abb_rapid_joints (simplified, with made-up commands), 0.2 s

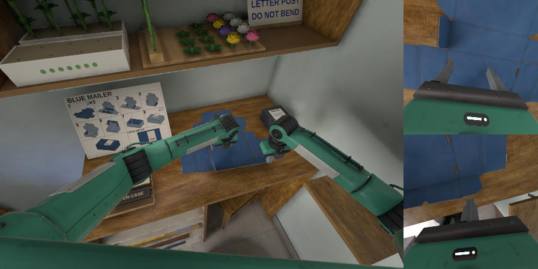R joints 40 40 -52 99 50 -96 30, 568 -259 91, 3 -5 -100, 25 -97 6, 0. L joints 52 0 -70 62 35 -81 72, 664 -59 40, 24 4 -97, 25 -97 2, 80. Torso joints 856. Base. Camera 133 2 743, 65 4 -76, 7 -100 0
T_ROB_R: MoveAbsJ [39.7,39.9,-52.4,99.0,50.3,-95.9,29.8], v10, fine, tool0;
T_ROB_R: g_MoveTo 0.0;
T_ROB_L: MoveAbsJ [52.5,0.1,-70.3,61.8,35.1,-81.0,72.3], v10, fine, tool0;
T_ROB_L: g_MoveTo 80.3;
Set_torso [855.9];
Set_base [0.0,0.0,0.0];

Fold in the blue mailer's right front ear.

T_ROB_R: MoveAbsJ [37.4,40.4,-53.2,97.0,48.8,-92.8,28.5], v200, fine, tool0;
T_ROB_R: g_MoveTo 0.3;
T_ROB_L: MoveAbsJ [51.7,-1.1,-71.1,59.0,33.8,-79.6,72.2], v100, fine, tool0;
